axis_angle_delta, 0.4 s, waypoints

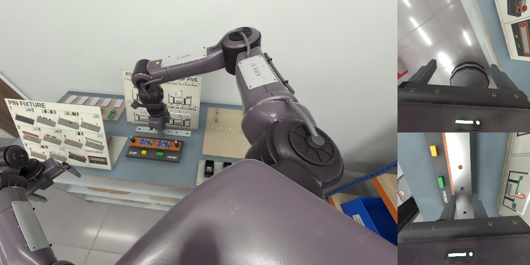R 511 -283 134, 0 0 -100, 56 -83 0, 31. L 621 129 106, 0 0 -100, 0 -100 0, 110. Base. Head -49 52. Camera 106 -59 678, 40 -47 -79, -76 -65 0

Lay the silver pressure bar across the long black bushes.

right position: 3.7 4.4 -1.6; rotation: 0.69 -0.71 0.15 0.3; gripper: 0.0
left position: 0.0 0.0 0.0; rotation: -0.43 -0.88 -0.18 0.1
base: 0.0 0.0 0.0
